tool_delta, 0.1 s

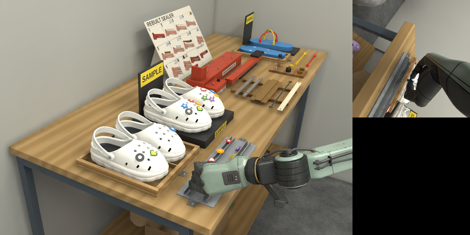R 87 620 838, -34 37 86, -90 12 -41, 6, tips 23 36 129, 24 71 131, 8 53 81, -13 49 72. Base. Camera 644, 1 47 88, 100 -2 0

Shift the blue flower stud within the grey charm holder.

R500500502505485505496t500502499i501497498m500500500r500500500 B500500500
